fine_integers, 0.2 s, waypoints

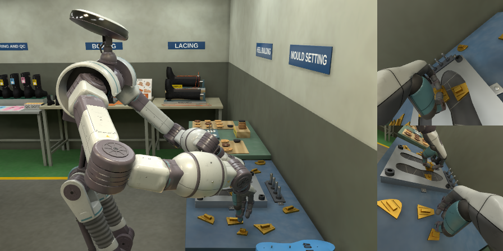R 630 -312 881, 1 0 -100, 54 84 0, 19, tips 21 38 153, 34 77 155, 9 78 154. L 637 -29 883, 8 19 -98, -99 -12 -10, 0, tips 25 -42 133, 28 -69 136, 9 -55 79. Base. Camera 439 -1426 1547, -2 97 -26, 100 1 -1
63016,-31194,88060,8814,30100,51,1865,2123,3841,15298,3370,7707,15462,905,7784,15438,63678,-2944,88305,-22158,19417,985,0,2450,-4184,13286,2821,-6870,13566,893,-5540,7869,0,0,0

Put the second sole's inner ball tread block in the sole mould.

62741,-34160,86861,7514,30542,60,1866,2050,3926,15297,3367,7703,15464,904,7779,15442,63647,-3326,87810,-22325,19020,1076,0,2564,-5060,12914,2940,-6058,13092,896,-5543,7862,-7,7,0
